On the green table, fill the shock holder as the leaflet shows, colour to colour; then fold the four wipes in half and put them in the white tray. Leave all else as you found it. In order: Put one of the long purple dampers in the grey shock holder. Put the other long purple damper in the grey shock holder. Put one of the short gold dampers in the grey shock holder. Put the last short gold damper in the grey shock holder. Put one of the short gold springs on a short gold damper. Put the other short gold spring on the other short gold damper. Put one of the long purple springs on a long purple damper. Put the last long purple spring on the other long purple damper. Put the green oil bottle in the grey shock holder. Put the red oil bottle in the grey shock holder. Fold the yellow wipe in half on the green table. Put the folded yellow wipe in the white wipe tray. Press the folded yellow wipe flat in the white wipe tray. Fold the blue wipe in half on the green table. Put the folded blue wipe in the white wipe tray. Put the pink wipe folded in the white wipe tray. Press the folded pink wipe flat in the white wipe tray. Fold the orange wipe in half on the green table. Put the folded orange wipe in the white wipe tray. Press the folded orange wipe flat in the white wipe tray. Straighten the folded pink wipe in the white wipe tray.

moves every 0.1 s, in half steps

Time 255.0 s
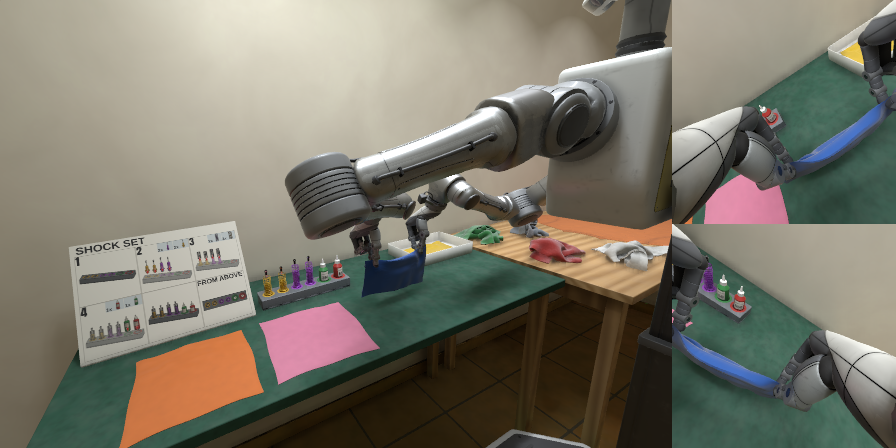C515 R561582481500598481455517588000t517543633i519556634m507548568r489547560e651557500 L522582461516598489545483412000t516464635i519449634m507452568r489453560e497516360

R508498504t502525489 L508498504t504468487
R514498509t502525489e511490519 L514498509t504468487
R521498515t502525489e516480533 L521498515t504468487
R526498518t502525489e519472540 L523498518t504468487
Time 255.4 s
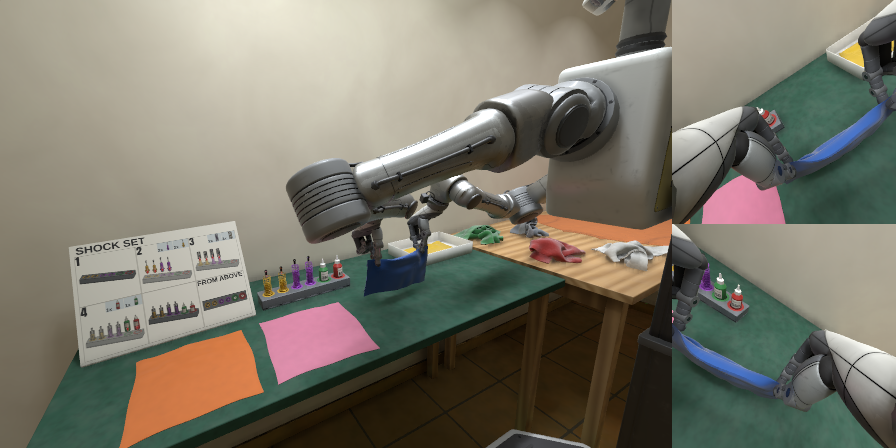C515 R563582483500598481455517588000t517542633i519556634m507548568r489547560e653555504 L524582463516598489545483412000t516464635i519449634m507452568r489453560e497518363

R528498522497500500500t502525489e523470545 L528498522t504468487
R529498523t502525489e527478537 L529498523498500501500t504468487
R533498525t502525489e533490525 L533496525t504468487
R537498527t502525489 L537496527t504468487
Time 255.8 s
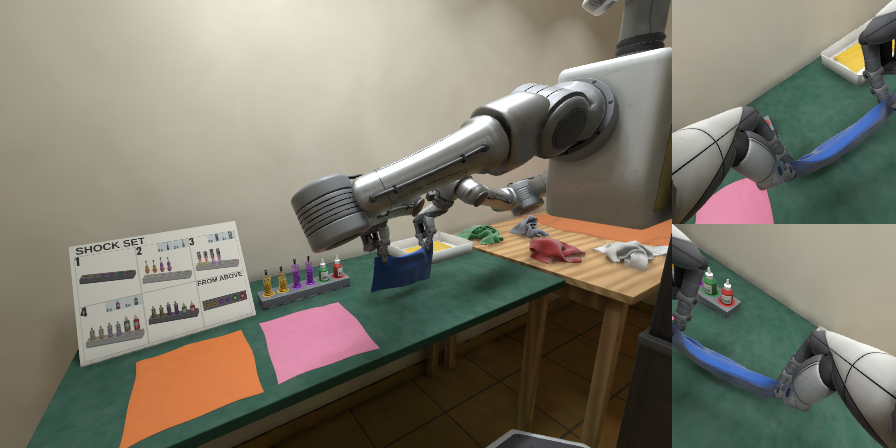C515 R569582489500598480455518588000t517543633i519556634m507548568r489547560e660551511 L530582468516598488545482412000t516464635i519449634m507452568r489453560e497525370

R540498531t502525489 L540498531500500500500t504468487
R541498532t502525489 L544498533t504468487
R542498534t502525489 L544498533t504468487
R544498533499500498500t502525489 L544498533499500498500t504468487
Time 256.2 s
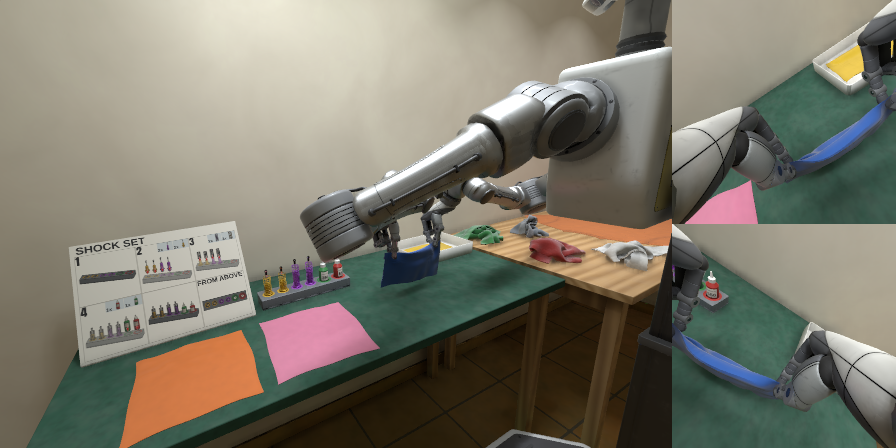C515 R578582496500598480455518588000t517543633i519556634m507548568r489547560e670551515 L539582475516598488545482412000t516464635i519449634m507452568r489453560e499533381

R544498533t502525489 L542498534t504468487
R542498531t502525489e547490520 L544498533t504468487
R544498533t502525489 L545498531t504468487
R544498533t502525489 L542498531t504468487
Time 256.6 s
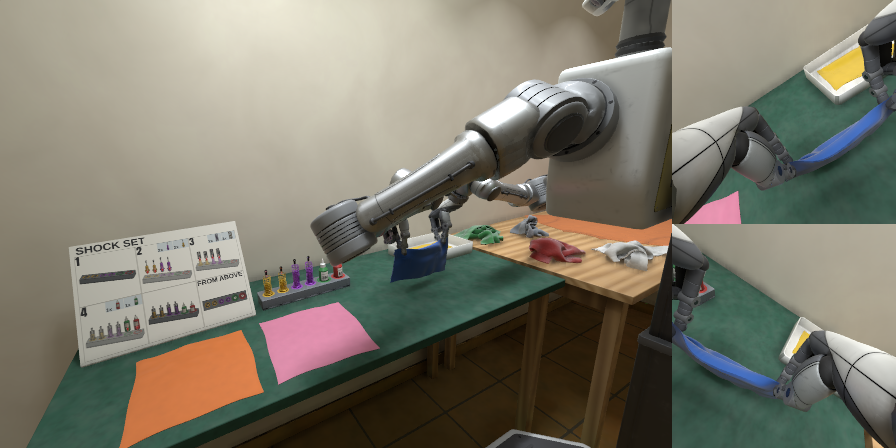C515 R587582503500598480455518588000t517543633i519556634m507548568r489547560e680550519 L548582483516598487545481413000t516464635i519449634m507452568r489453560e503539392

R544500530t502525489 L544498530t504468487
R543500528499500498500t502525489 L544498530t504468487
R544498530t502525489 L544498530t504468487
R547498530t502525489 L544498530t504468487e521512556
